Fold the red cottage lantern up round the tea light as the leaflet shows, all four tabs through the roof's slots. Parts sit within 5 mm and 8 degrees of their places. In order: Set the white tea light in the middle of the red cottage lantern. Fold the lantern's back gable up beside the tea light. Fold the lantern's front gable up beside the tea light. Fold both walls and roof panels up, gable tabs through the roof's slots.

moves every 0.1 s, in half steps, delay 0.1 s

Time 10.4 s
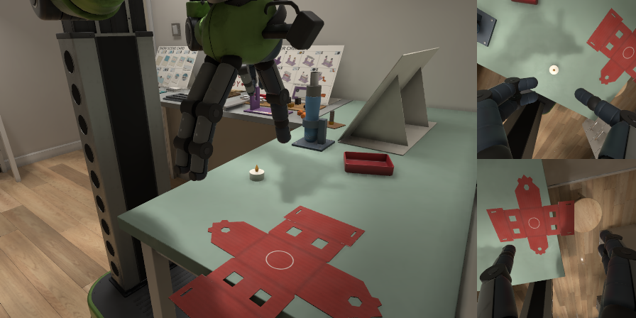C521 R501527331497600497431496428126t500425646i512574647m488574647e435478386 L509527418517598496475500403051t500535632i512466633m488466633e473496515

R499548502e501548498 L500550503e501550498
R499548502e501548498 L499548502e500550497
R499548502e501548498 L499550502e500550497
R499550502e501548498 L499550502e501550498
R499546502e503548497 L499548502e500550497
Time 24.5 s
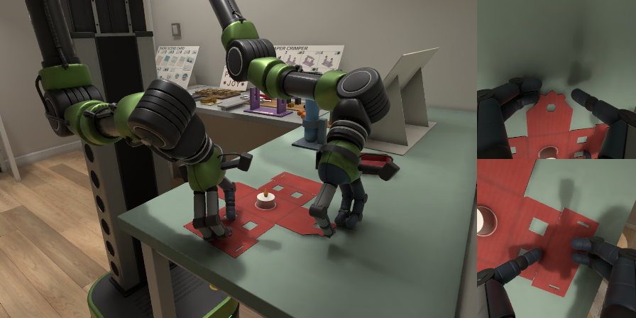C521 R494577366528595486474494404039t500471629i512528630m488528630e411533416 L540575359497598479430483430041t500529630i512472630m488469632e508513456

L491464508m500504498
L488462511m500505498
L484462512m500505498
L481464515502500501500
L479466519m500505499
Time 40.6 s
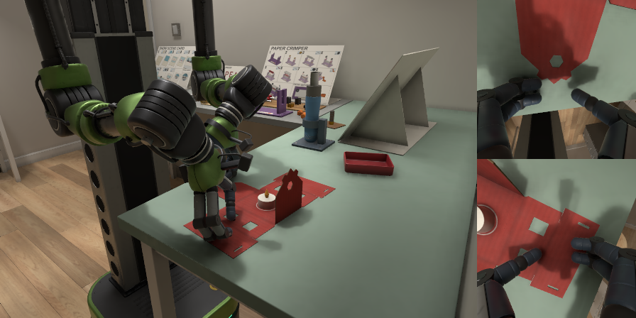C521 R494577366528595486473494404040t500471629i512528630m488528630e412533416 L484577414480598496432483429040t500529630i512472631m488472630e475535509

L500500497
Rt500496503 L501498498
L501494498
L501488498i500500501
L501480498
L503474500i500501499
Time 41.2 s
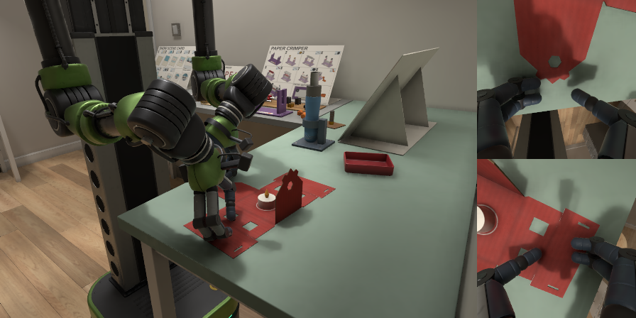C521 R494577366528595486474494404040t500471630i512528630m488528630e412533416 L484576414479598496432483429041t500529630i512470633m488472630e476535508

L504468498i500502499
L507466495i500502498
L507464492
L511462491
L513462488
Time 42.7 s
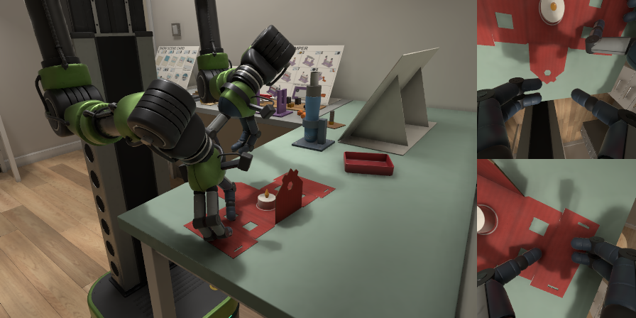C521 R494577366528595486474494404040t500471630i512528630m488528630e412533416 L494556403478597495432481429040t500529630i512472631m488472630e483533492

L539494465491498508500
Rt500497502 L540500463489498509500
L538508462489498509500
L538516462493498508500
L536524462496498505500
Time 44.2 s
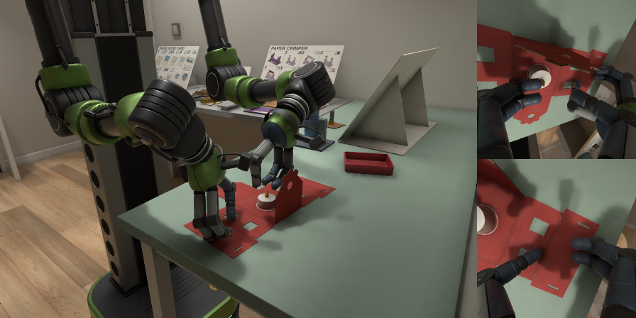C521 R494577366528595486473494404040t500471630i512528630m488528630e412533416 L510566384466591474448459425040t500529630i512472631m488472630e491530484

hold
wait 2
Rt500496501 L474498536505504497500
L450498570511508491500
L431502594513512488500
L427508596515514486500
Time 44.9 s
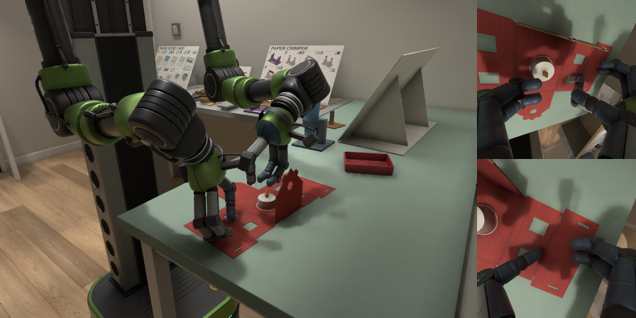C521 R494577366528595486474494404040t500471629i512528630m488528630e412533416 L507566389468592477446463425040t500529630i512472631m488472630e488532488

Rt500497502 L426520592516514488500
L425532589516514488500
L424542585515514489500
L427546577514512491500
L450540552509508492500
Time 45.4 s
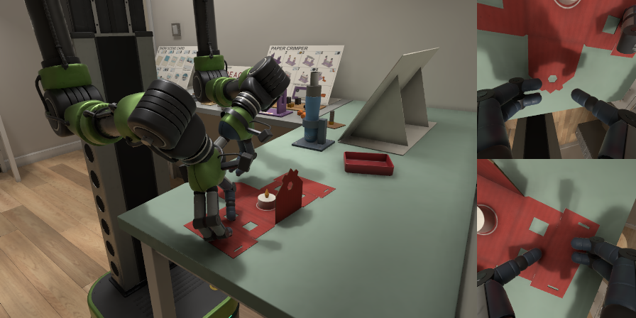C521 R494577366528595486473494404040t500471629i512528630m488528630e412533416 L492570408476596490436476427040t500529630i512472631m488472630e477534504

L476532524
L493518505
Rt500496502
Rt500496503
hold
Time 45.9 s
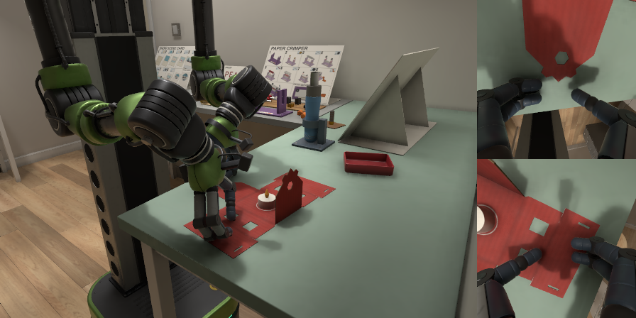C521 R494577366528595486473494404040t500471629i512528630m488528630e412533416 L484577416480598496432483429040t500529630i512473629m488472630e475534511

Li500499502
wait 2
L500502494i500499503
L499500492
L499502486i500499503
L499502486
L499502489
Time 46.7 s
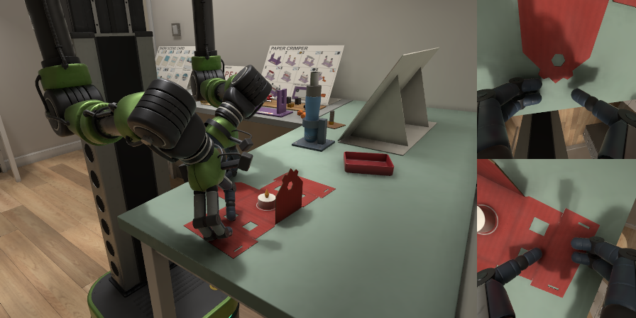C521 R494577366528595486473494404040t500471630i512528630m488528630e412533416 L484577415480598496432483429040t500529630i512472630m488472630e475534509

L500500494i500498502
hold
L501498498
Rt500496502 L501494498
L501488498
L501480498
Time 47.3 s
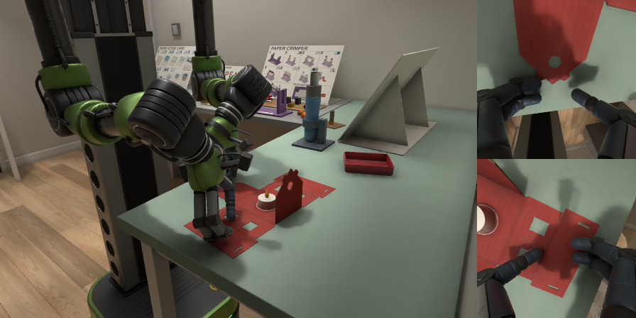C521 R494577366528595486473494404040t500471630i512528630m488528630e412533416 L484576414480598496432483429040t500529630i512471632m488472630e476535508

L501474498
L504468498i500501499
L507468495
L505478497i500501498
hold
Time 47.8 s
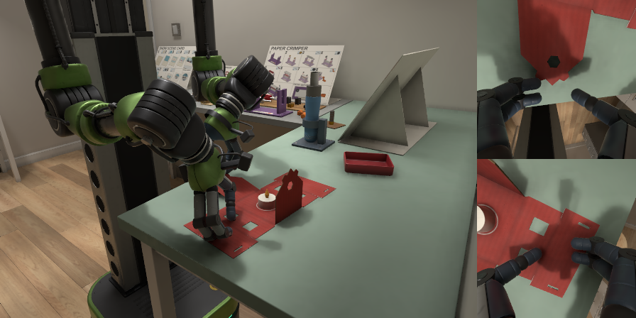C521 R494577366528595486473494404040t500471630i512528630m488528630e412533416 L485571413479598496432483429040t500529630i512471632m488472630e476535507

L500496500i500501499
L500498500500502500500i500501499
hold
hold
L503488497i500502499
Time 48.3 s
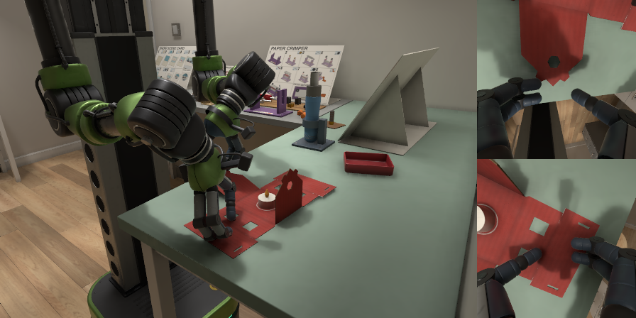C521 R494577366528595486473494404040t500471630i512528630m488528630e412533416 L485570413479598496431483429040t500529630i512471631m488472630e476534506

Rt500496501 L507476492i500502500
L512466489
L515464486
Rt500496502 L517466483
L520468480
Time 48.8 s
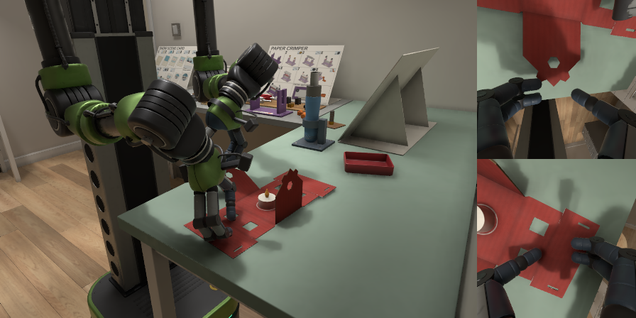C521 R494577366528595486473494404040t500471629i512528630m488528630e412533416 L487564411479598496431483429040t500529630i512472630m488472630e478534503

L523470477
L524474476
L525478474
L528480474499500502500
L531482471496500505500
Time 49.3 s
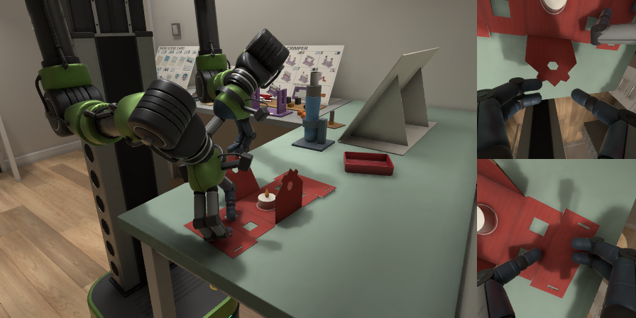C521 R494577366528595486473494404040t500471629i512528630m488528630e412533416 L492558406479598496431483429040t500529630i512473630m488472630e481534495

L533484468493498508500
L536490465491498508500i500500501
L537494463491498508500
L538502462491498508500
Rt500497503 L538508462492500509500
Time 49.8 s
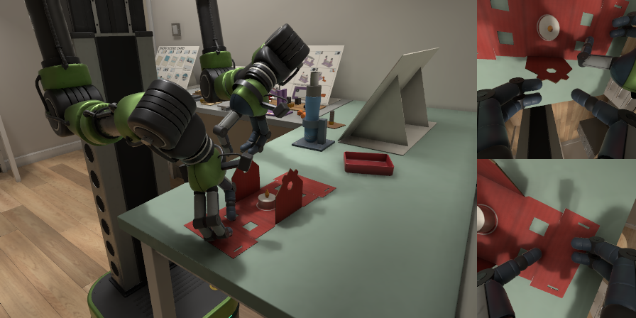C521 R494577366528595486473494404040t500471629i512528630m488528630e412533416 L500555398475596491433476430040t500529630i512472631m488472630e486532488

L537518463493500508500
L536524462493498505500
L530532465493494505500i500500499
L525536469493488505500
L515536473492484506500
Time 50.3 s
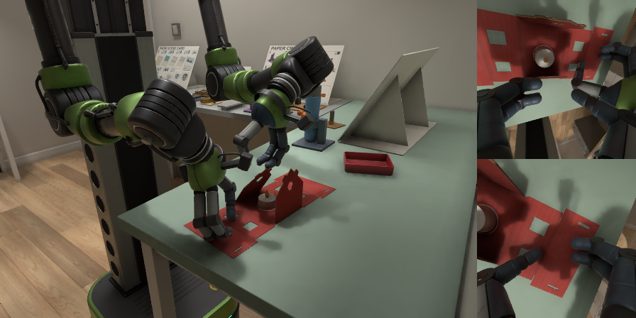C521 R494577366528595486473494404040t500471630i512528630m488528630e412533416 L508559389469594486436469430040t500529630i512473631m488472630e492529482

L510530479489482506500i500499500
L506522484489482506500
L504516490492484506500
L502510494
hold
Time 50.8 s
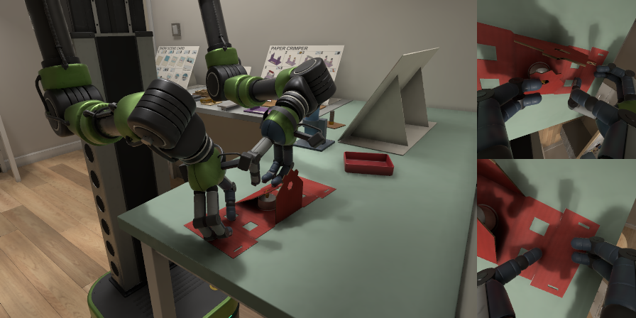C521 R494577366528595486473494404040t500471630i512528630m488528630e412533416 L510565384467591477446461425040t500529630i512472630m488472630e491530483

hold
Rt500496501 Li500499501
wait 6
L499500502499500502500
hold
hold
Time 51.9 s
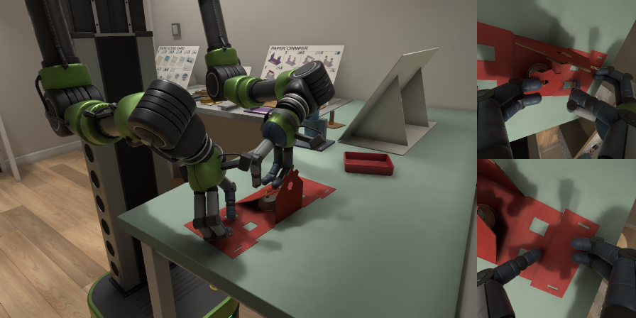C521 R494577366528595486473494404040t500471629i512528630m488528630e412533416 L510566384467591474449460424040t500529630i512472630m488472630e491530484

Rt500497502 Li500499501
hold
hold
hold
hold
hold
hold
hold
hold
hold
hold
hold
Rt500497503 Li500499502
hold
hold
Rt500496502 Li500499501
hold
hold
hold
Li500498500
hold
hold
hold
L500500500
Rt500496501
hold
hold
hold
Rt500497502
Li500499500
hold
hold
hold
hold
hold
hold
Li500499501
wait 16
Li500500501
hold
Rt500497503
hold
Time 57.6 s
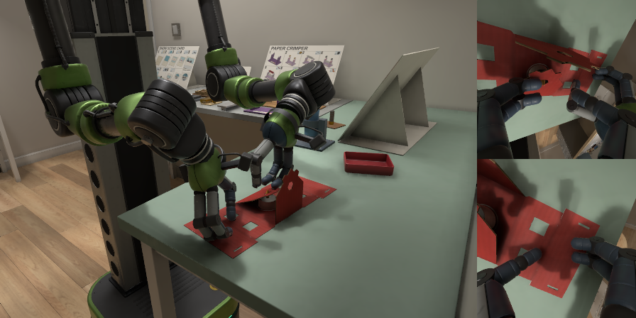C521 R494577366528595486473494404040t500471630i512528630m488528630e412533416 L510566384466591474449459424040t500529630i512472631m488472630e491530484

hold
Li500499500
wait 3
L499498502
Rt500497501 L495492503
L489482509501502498500
L480474520508502494500
L471470528512504489500i500501500
L463472534516504488500
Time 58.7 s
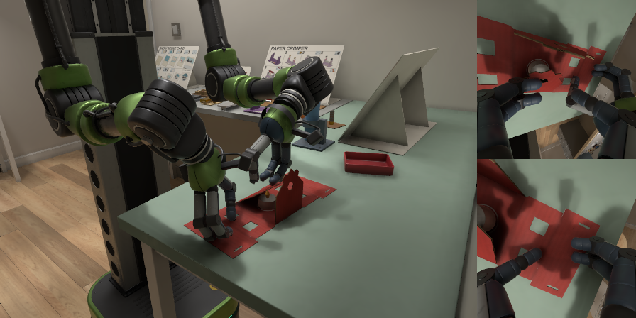C521 R494577366528595486473494404040t500471630i512528630m488528630e412533416 L509564385467591475448460424040t500529630i512472631m488472630e490530485

L461476535517504486500
L464484535517502486500
L465492534515502489500
L472496529511502494500
L479498521
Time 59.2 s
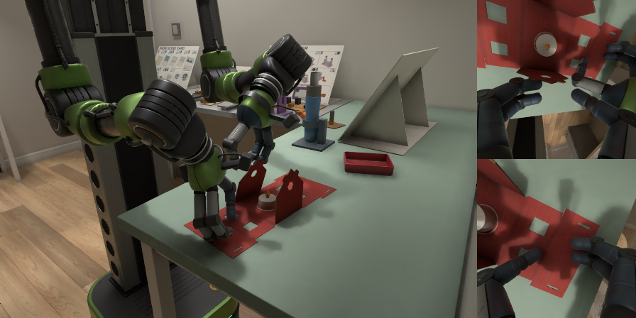C521 R494577366528595486473494404040t500471629i512528630m488528630e412533416 L501559393477597488443477421040t500529630i512472631m488472630e486532488

L484500515
L487500512
L491500511
L491500511
L494494516500506500500
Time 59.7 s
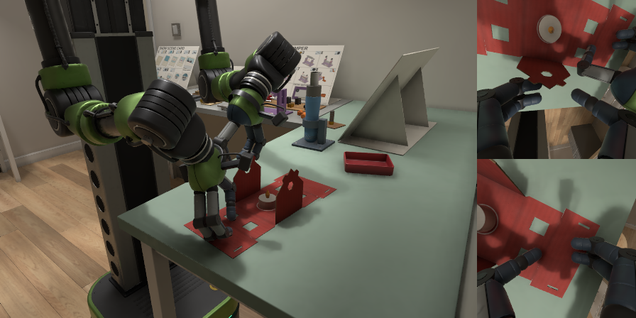C521 R494577366528595486473494404040t500471629i512528630m488528630e412533416 L497559397478597491442479421040t500529630i512472631m488472630e484533491

L497486519499514502500
L503480518499520502500
L507480514499522502500
L505486510500516500500
hold
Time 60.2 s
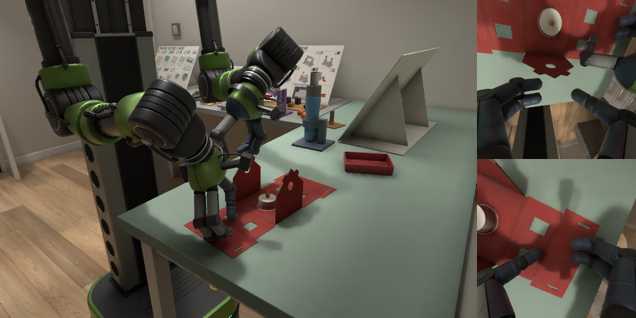C521 R494577366528595486473494404040t500471629i512528630m488528630e412533416 L497556400477597492434478428040t500529630i512472631m488472630e485533490

Rt500496501
hold
Rt500497502
Rt500497502
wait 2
R499494502 L499480504
R497484503 L508462507500498500500
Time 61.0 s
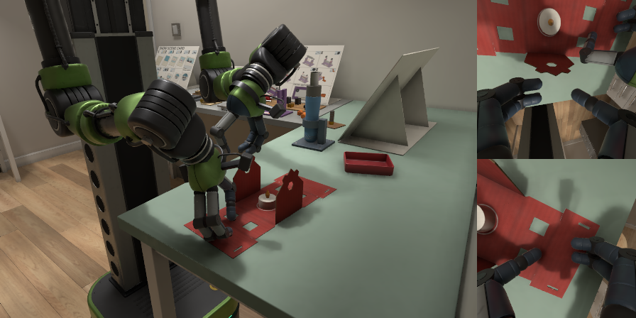C521 R494577366528595486473494404040t500471629i512528630m488528630e412533416 L497556401476597493432479430040t500529630i512472631m488472630e485532490

R492480503503514500500 L544462507500484494500
R486482504507528498500t500501499 L584478507496470489500
R482488503510538498500t500503499 L611500509496462486500
R482490503510540498500 L620520512495460485500
R483494498510540498500 L616542513496460483500
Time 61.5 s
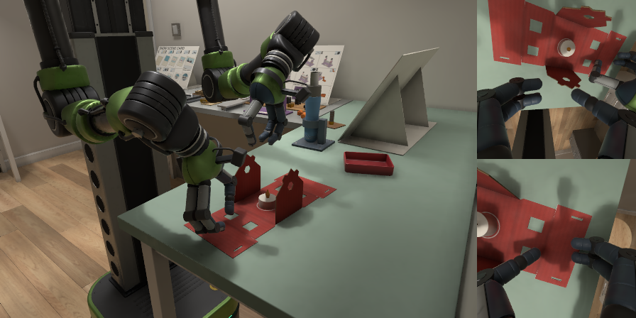C521 R491574366526595486457498410041t500470630i512528630m488528630e409533418 L513551402484598488444481419040t500529630i512472631m488472630e487532489

R484494494510540498500 L607558517496458483500
R485496490513540498500 L601572521496458483500
R488498487511542496500 L595580525494458482500
R493500483510542498500 L589586529494458482500
R497502482510542498500 L576588532496460483500
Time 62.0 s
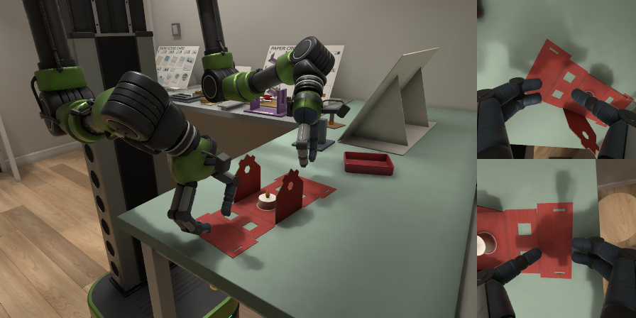C521 R489573364524596486434506426040t500471630i512528630m488528630e405534421 L535563405498598483468483407040t500529630i512472631m488472630e487533494

R500502482510540498500 L550570525498472487500
R501504480510540498500 L521548513
R503504481510540498500 L505524504
R503504481511540496500
R503502481511540496500
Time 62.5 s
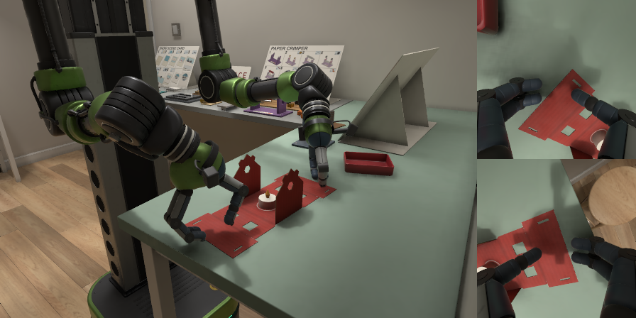C521 R489574359520597487412512454040t500471630i512528630m488528630e405534422 L546577409509598482484483403039t500529630i512472631m488472630e484534499

R503504481510542498500 Lm500499501
R503504481510542498500
R503504484510538498500
R502510489507526498500 Lm500499502
R501516496
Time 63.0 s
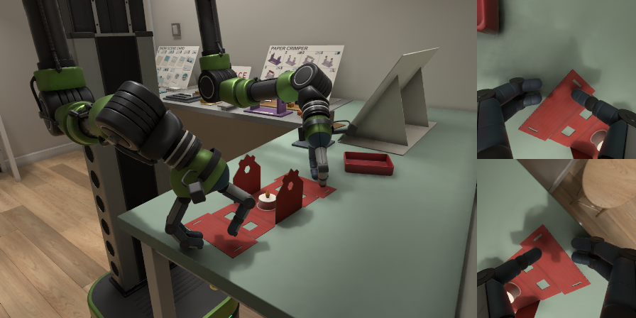C521 R489575355518598490403517485040t500471630i512528630m488528630e405534422 L546577409510598482484483403039t500529630i512472631m488473630e484534499

R500514500
hold
R499502502m500500501 Lm500498502
hold
Rm500501501
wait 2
R503500505m500501502 L494500498
R506500508m500502502 L490500494
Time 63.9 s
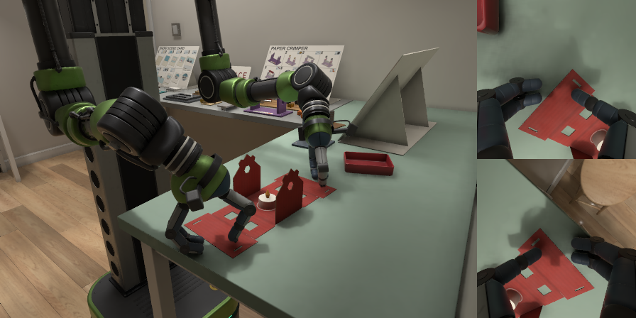C521 R489577354518598490402517488040t500471630i512528630m488527630e405534422 L546577409510598482484483403039t500529630i512472631m488473630e484534499

R508500512 L487500491m500498502
R508500512 L487500491
Lm500498501
R502498504 L494500498
R500498503 L494498500
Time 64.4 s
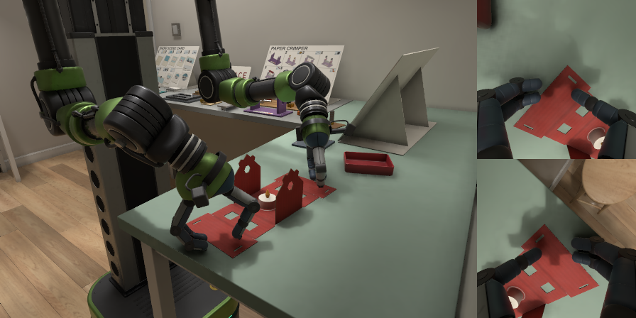C521 R491577356518598490402517488040t500471630i512528630m488529631e405534422 L544577407510598482484483403041t500529630i512472631m488470631e484534498

R500496503 Lm500501500
R500494503m500499501 L496494502
R500490503 L497490500
R500486503 L498484499m500503499
R500482503m500497499 L497482497
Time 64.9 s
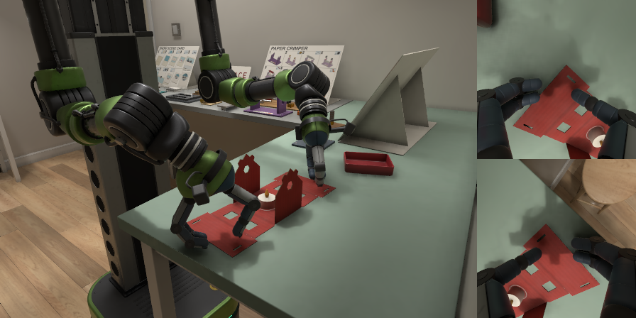C521 R491576356518598490402517488041t500471630i512528630m488531632e405534422 L544576407509598482484483403041t500529630i512472631m488469632e484534499

R502480504m500496498 L496480499m500504499
R503476505500502500500m500495498 L494478498
R505472507 L493474496m500505498
R508470509m500494497 L490470494m500506498
R509468511 L488466492
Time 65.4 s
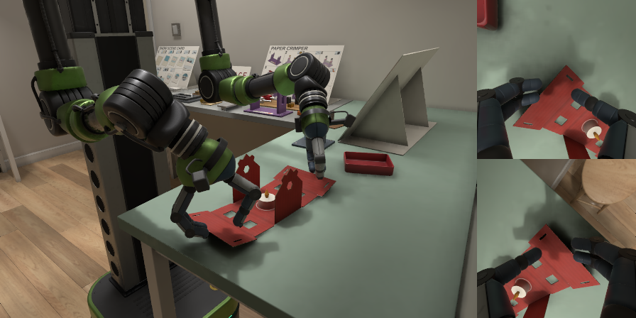C521 R492571357518598490402517488041t500471630i512528630m488531632e405534422 L543571407510598482484483403041t500529630i512472631m488469632e484534498

R512464513m500493497 L486464488m500507498
R517458517 L482456481m500506498
R523450523 L477450477
R528448529m500499500 L470446474m500501500
R531448532 L465450470
